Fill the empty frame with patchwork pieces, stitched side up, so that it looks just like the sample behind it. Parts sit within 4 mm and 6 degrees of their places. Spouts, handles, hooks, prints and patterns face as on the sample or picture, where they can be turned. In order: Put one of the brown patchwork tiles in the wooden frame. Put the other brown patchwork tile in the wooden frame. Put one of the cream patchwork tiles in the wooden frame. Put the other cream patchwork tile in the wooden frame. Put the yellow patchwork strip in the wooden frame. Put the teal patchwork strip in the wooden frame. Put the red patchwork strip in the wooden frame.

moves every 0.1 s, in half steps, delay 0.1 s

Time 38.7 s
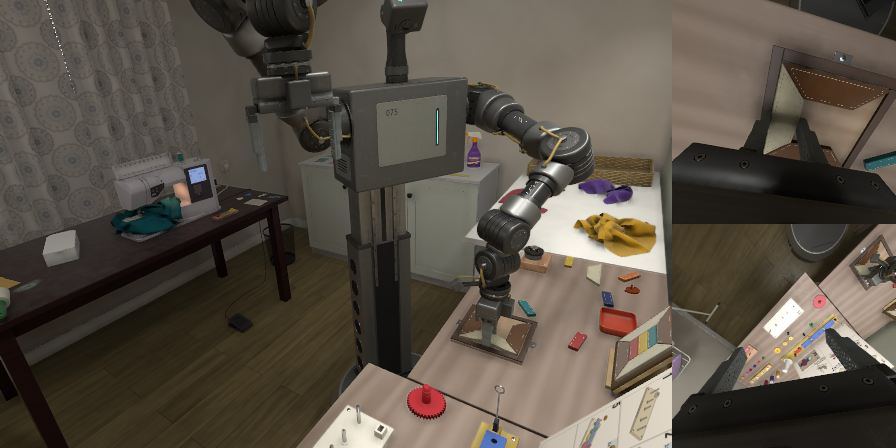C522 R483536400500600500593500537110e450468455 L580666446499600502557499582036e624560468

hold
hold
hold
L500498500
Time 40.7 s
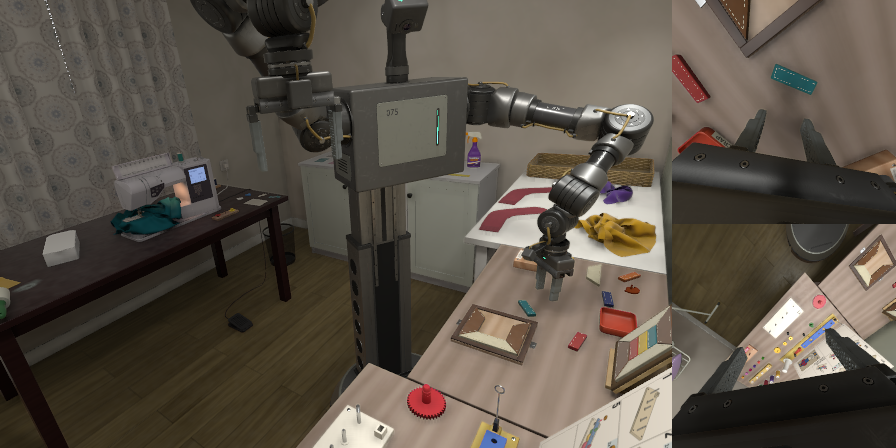C522 R483536400500600500593500537110e450468455 L636659484500600501477499597049e680554507

L593500564500460500500
L593502566500460500500
L593500566500460498500
L593500564500460498500
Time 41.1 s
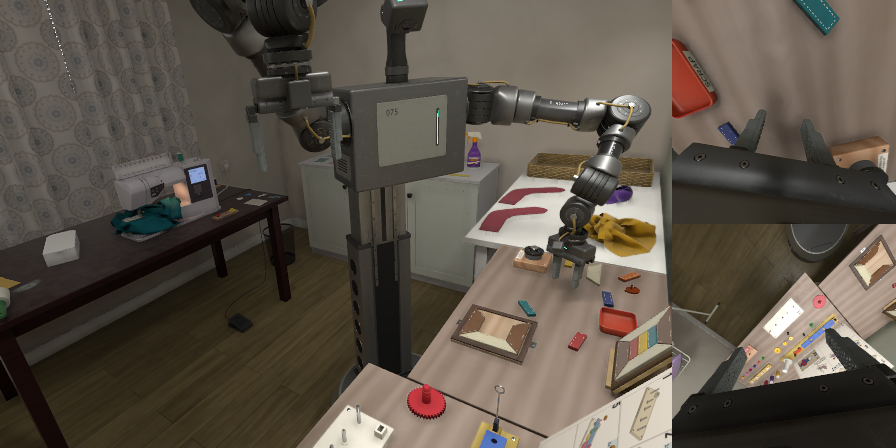C522 R483536401500600500593500537110e450468455 L654659497499600501451499587049e691552529

L595500564500460498500
L593500564500460500500
L591500563498460500500
L589500563498460500500
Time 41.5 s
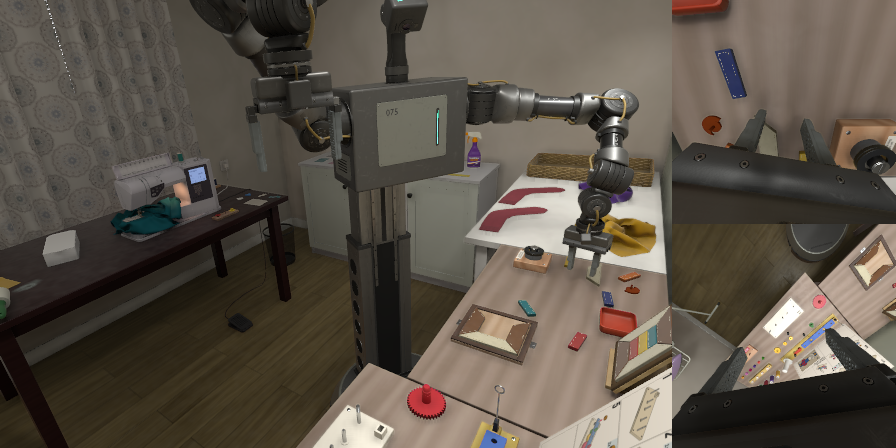C522 R483536400500600500593500537110e450468455 L673659510499600500429499570049e696549550

L577504552500466498500
L559508541500474500500
L536516524500484500500
L518520512
